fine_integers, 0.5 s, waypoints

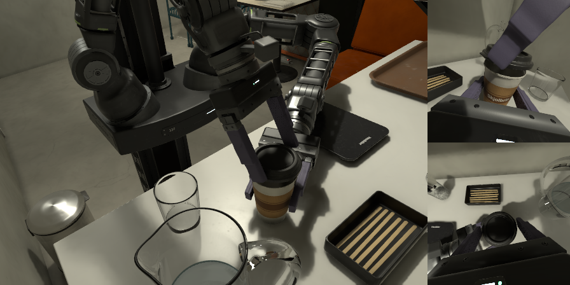R 572 -86 142, 44 9 -89, 21 -98 0, 92. L 577 -97 54, 43 -87 -24, -89 -45 0, 69. Camera 830 -374 472, -66 44 -61, 61 79 -9
57228,-8622,14180,-29956,-3216,-7070,9205,57706,-9652,5360,17569,-10817,13733,6940

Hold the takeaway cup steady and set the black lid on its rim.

57208,-8710,12625,-29971,-3233,-7070,8956,57731,-9644,5264,17600,-10779,13752,6646
